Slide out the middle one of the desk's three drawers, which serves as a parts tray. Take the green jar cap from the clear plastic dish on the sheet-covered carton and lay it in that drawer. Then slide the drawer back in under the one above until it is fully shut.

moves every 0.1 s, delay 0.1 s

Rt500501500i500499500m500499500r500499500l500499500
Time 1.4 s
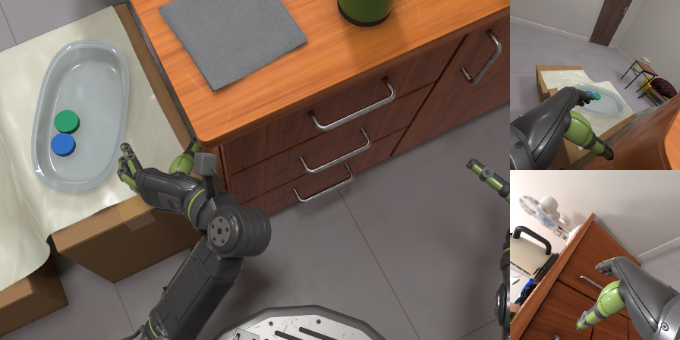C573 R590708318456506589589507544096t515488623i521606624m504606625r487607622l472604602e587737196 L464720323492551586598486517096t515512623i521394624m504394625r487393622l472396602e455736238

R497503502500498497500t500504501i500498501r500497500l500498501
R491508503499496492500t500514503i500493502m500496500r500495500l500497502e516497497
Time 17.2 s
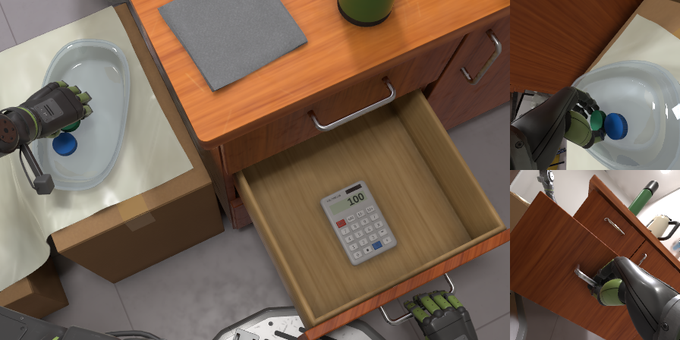C573 R567772269471576558465435568000t514548622i521553626m504548624r488547621l472558610e606719160 L412760349479594526422500438037t516478624i521427625m504425626r488431622l472429609e399679257

L502470500502500498500
L504468500505500495500
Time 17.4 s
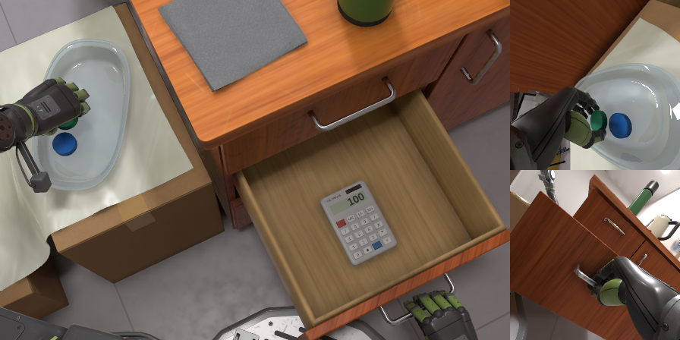C573 R567772269471576558465435568000t514548622i521553626m504548624r488547621l472558610e606719160 L412757349479594526422500437037t516478624i521427626m504425626r488431622l472429609e398676257

L510474497511498491500
L516482493518495488500
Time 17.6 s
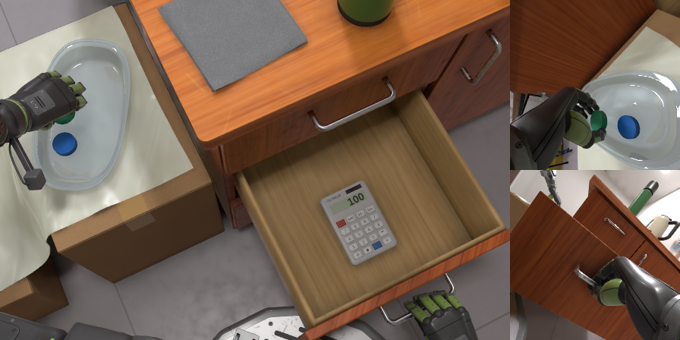C573 R567772269471576558465435568000t514548622i521553626m504548624r488547621l472558610e606719160 L413748349484594531422507437037t516478624i521427626m504426626r488431622l472429609e396675251

L527486487521491486500e503535451
L539486480520490487500
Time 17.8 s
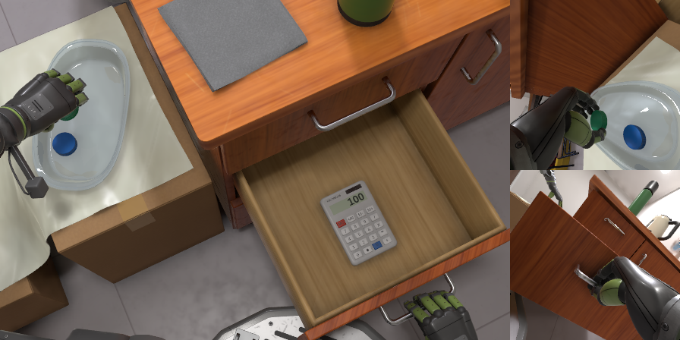C573 R567772269471576558465435568000t514548622i521553626m504548624r488547621l472558610e606719160 L416746348489591541425520436037t516478624i521427626m504426626r488431622l472429609e397680245

L546489470518490488500
L547494462515491489500
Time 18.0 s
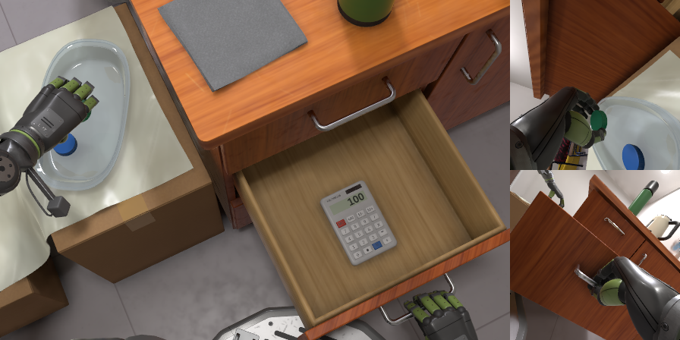C573 R567772269471576558465435568000t514548622i521553626m504548624r488547621l472558610e606719160 L424742345494584553433536435037t516478624i521427626m504426626r488431622l472429609e397685235

L545501455512493492500e511515456
Rr500498499 L543506453509494495500e513514459
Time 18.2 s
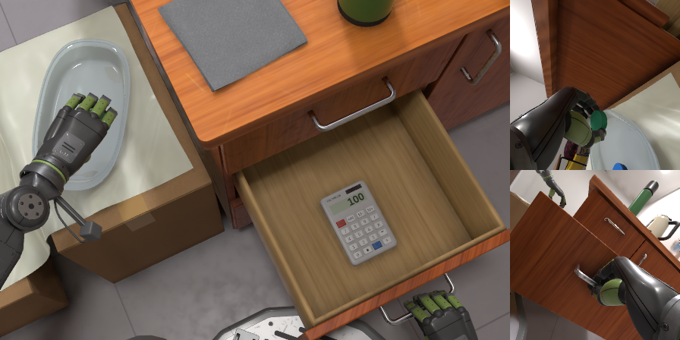C573 R567772269471576558465435568000t514548622i521553626m504548624r488547621l472558610e606719160 L434741337496578563441549436037t516478624i521427626m504426626r488431622l472429609e399688226

L543510453505493497500e512510468
L544512454502492498500e512509476
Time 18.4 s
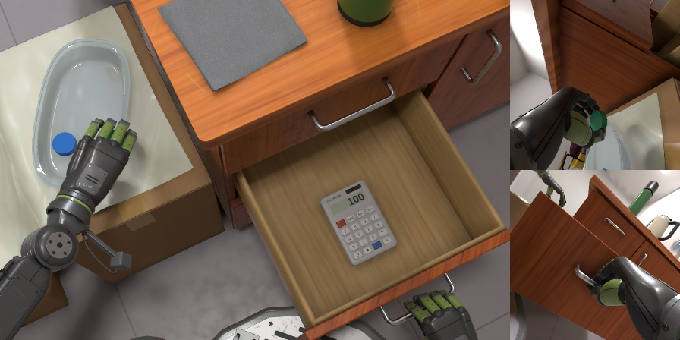C573 R567772269471576558465435568000t514548622i521553626m504548624r488547621l472558610e606720160 L443742327496573568446556437037t516478624i521427626m504426626r488431622l472429609e402690217

L545513456499490499500e512514484
L547512458495488500500e516522488
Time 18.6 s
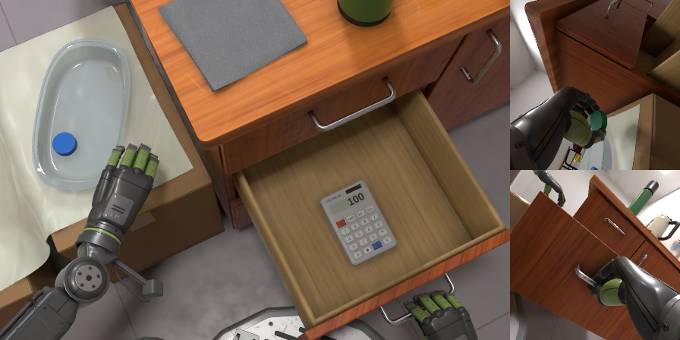C573 R567772269471576558465435568000t514548622i521553626m504548624r487547621l472558610e606719160 L455745315491572569453558434037t516478624i521427626m504426626r488431622l472429609e406694211

L548510463490487501500e522531494
L551509468485487502500e533543497
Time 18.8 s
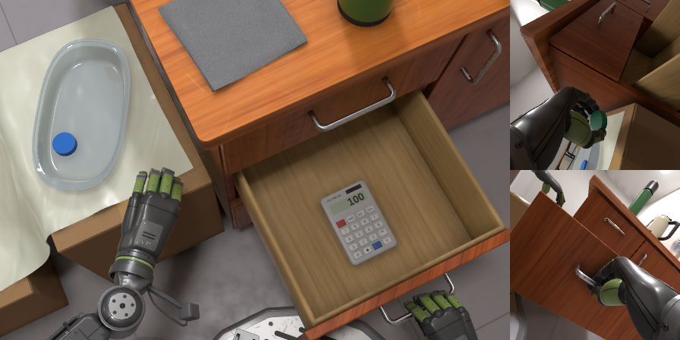C573 R567772269471576558465435568000t514548622i521553626m504548624r487547621l472558610e606720160 L463747309487574566458556429037t516478624i521427626m504426626r488431622l472429609e408697209

L555504480483488500500e546555505
L560498492482490497500e560561514
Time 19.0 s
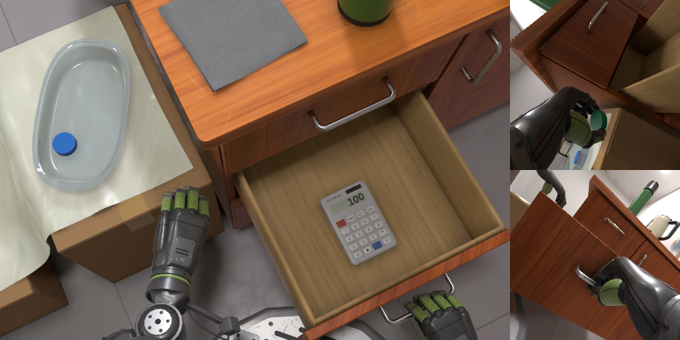C573 R567772269471576558465435568000t514548622i521553626m504548624r487547621l472558610e606719160 L473749302480580557465548420037t516478624i521427626m504426626r488431622l472429609e415706209

L561493506484494496500e569558526
L560491516486496496500e574549534
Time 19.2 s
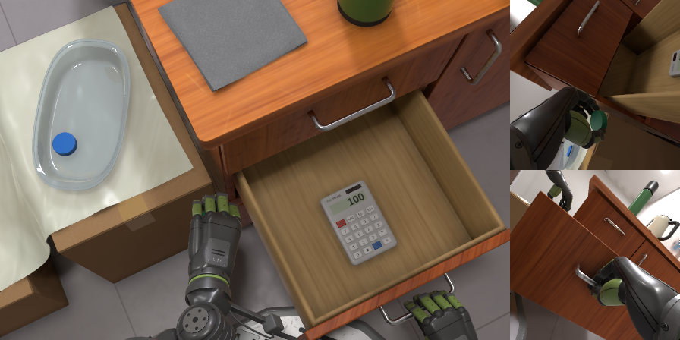C573 R567772269471576558465435568000t514548622i521553626m504548624r487547621l472558610e606719160 L486749299478587544473538412037t516478624i521427626m504426626r488431622l472429609e427719212

L558498521486497499500e571537551
L557509523484498503500t500485497i499508498m501507497e560523569
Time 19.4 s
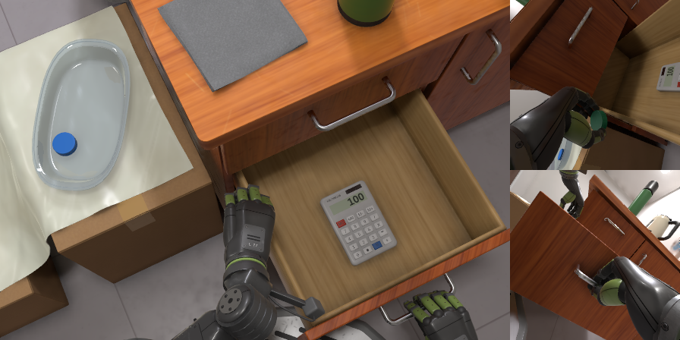C573 R567772269471576558465435568000t514548622i521553626m504548624r487547621l472558610e606719160 L499747302480592535477530407037t516478624i521427626m504426626r488431622l472429609e443730219

L546527520484494508500e548511568
Ri498481491 L533543516485488510500e547504544
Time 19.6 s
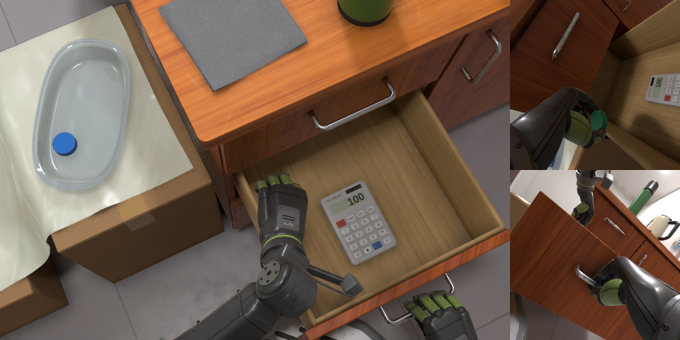C573 R567772269471576558465435568000t514548622i521553626m504548624r487547621l472558610e606719160 L512749307478595523478518404037t516478624i521427625m504426626r488431622l472429609e457736234

L518555509489482507500e539502513
L507560504494479502500
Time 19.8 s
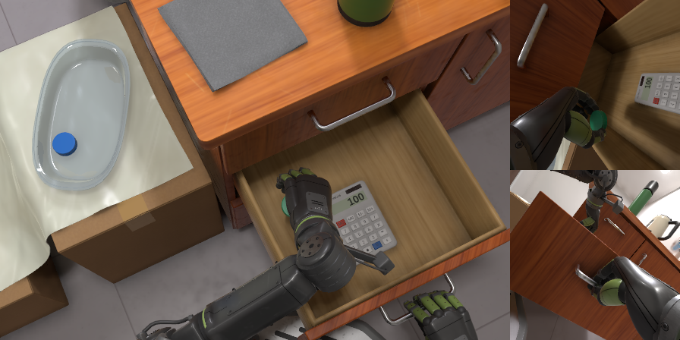C573 R567772269471576558465435568000t514548622i521553626m504548624r487547621l472558610e606719160 L519758310469594510485506401037t515479624i521427625m504426625r488431622l472429609e466737245

L499557502498479499500
L497551501500481499500
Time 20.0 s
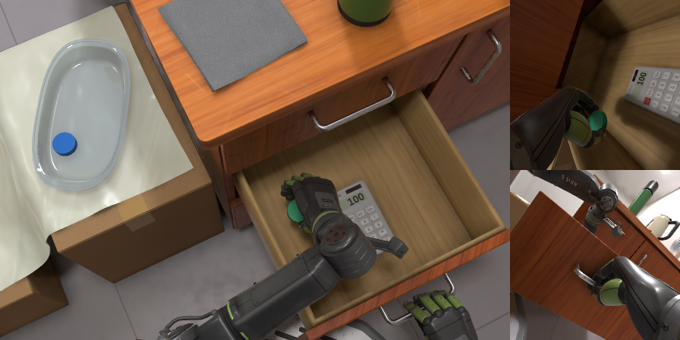C573 R567772269471576558465435568000t515548622i523552626m504548624r487547621l472558610e606719160 L521770310466594500500500400037t515479624i521427625m504426625r488431622l472429609e473737244

L497539501501488499500
L498527501501494500500
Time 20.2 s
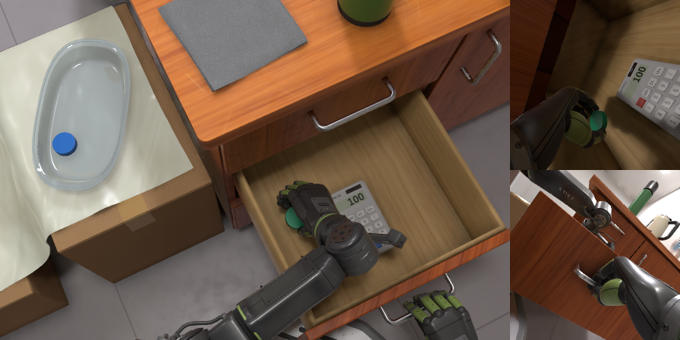C573 R567772269471576558465435568000t515548622i523552626m504548624r487547621l472558610e606719160 L520782310467594495515500401037t515479624i521427625m504426625r488431622l472429609e477737243

L499514500500498500500
L500505501
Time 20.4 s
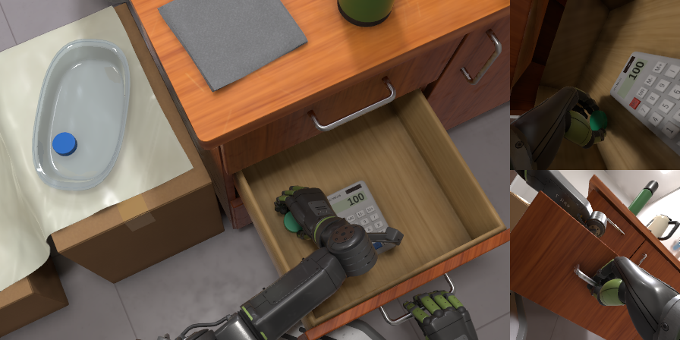C573 R567772269471576558465435568000t515548622i523552626m504548624r487547621l472558610e606719160 L520788310467594494520500402037t515479624i521427625m504426625r488431622l472429609e479737243

hold
hold
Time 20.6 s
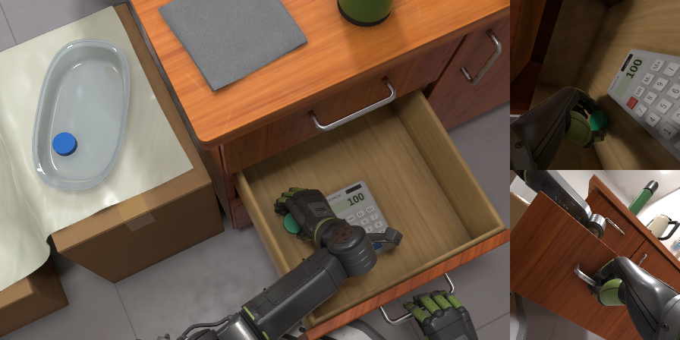C573 R567772269471576558465435568000t515548622i523552626m504548624r487547621l472558610e606719160 L520789310467594493520500402037t515479624i521427625m504426625r488431622l472429609e479737243

hold
hold
L498500500
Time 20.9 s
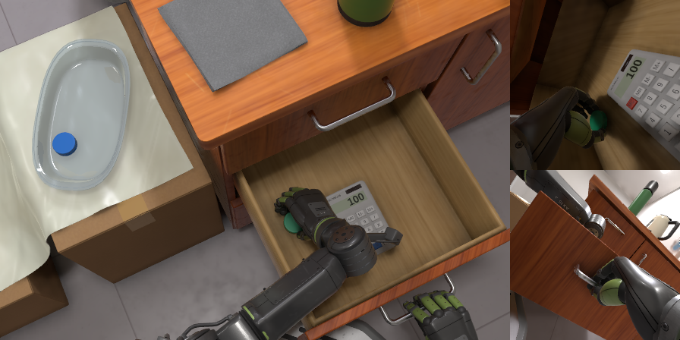C573 R567772269471576558465435568000t515548622i523552626m504548624r487547621l472558610e606719160 L520789311467594493520500402037t515479624i521427625m504426625r488431622l472429609e479737243

hold
hold
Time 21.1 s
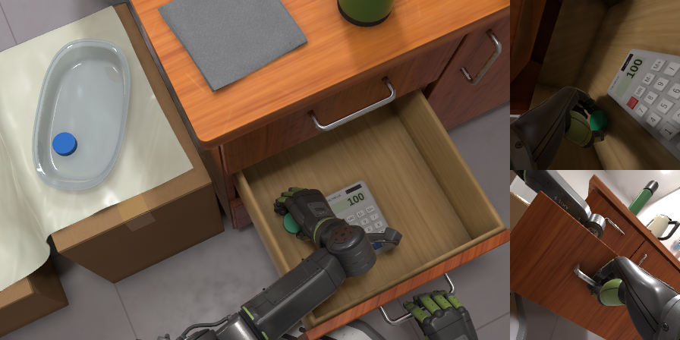C573 R567772269471576558465435568000t515548622i523552626m504548624r487547621l472558610e606719160 L520789310467594493520500402037t515479624i521427625m504426625r488431622l472429609e479737243

Ri497481490l501497499
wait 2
L499501501
L499503501
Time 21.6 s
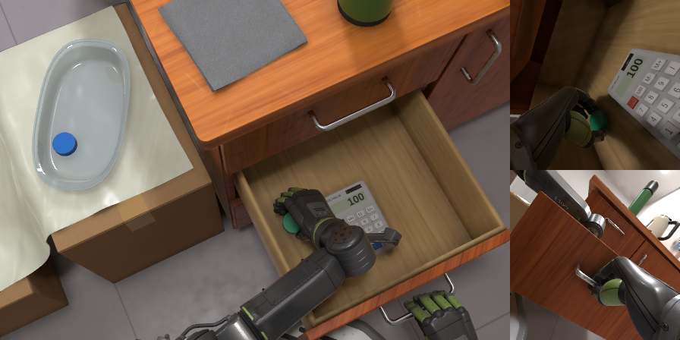C573 R567772269471576558465435568000t514548622i521553625m504548624r487547621l472559610e606719160 L520789310467594493520500402037t515479624i521427625m504426625r488431622l472429609e479737243

Ri499480491 L500504500
L500504500
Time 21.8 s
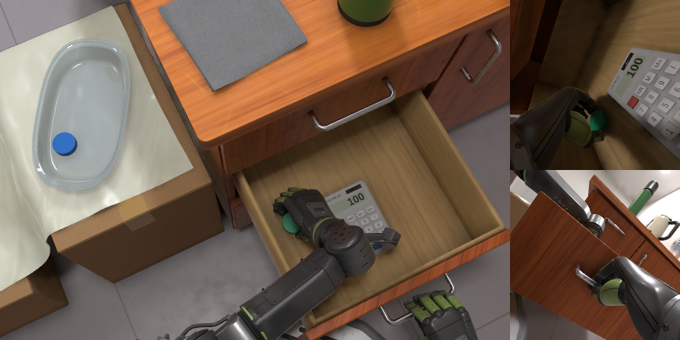C573 R567772269471576558465435568000t514548622i521553625m504548624r487547621l472559610e606719160 L520790311467594493520500402037t515479624i521427625m504426625r488431622l472429609e479737243

L500504500
L500504501
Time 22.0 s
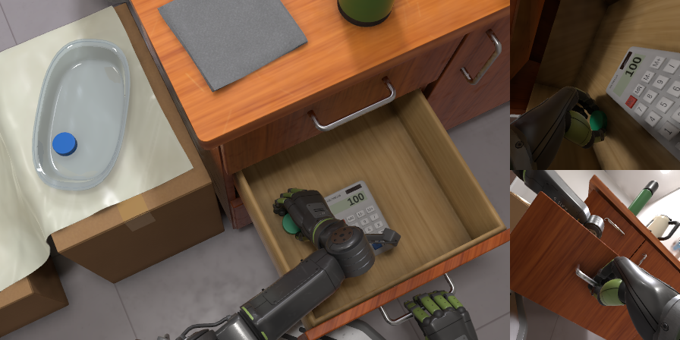C573 R567772269471576558465435567000t514548622i520553626m504548624r487547621l472559610e606719160 L520791310467594493520500402037t515479624i521427625m504426625r488431622l472429609e479737243

R500500501500500500500 L500500500
hold
